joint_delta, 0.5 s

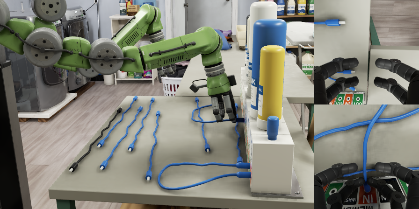R joints -22 55 9 35 140 105 83, 711 24 37, 26 -2 -97, 9 100 0, 26, tips 18 -21 130, 18 21 130, -18 7 143, -18 -12 144. L joints 32 -14 70 72 72 -151 -54, 475 400 91, 30 0 -95, 0 100 0, 26, tips 18 21 131, 18 -21 130, -18 -21 130, -18 21 130. Torso joints 607. Base. Camera 709 -1188 463, -17 94 -29, 98 17 -4

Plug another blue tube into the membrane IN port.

R498448542545479535478499t500501500i500500501m500482491r500519492 L501496503502502498501501t500500500i500500500m500500500r500500500 B501500500
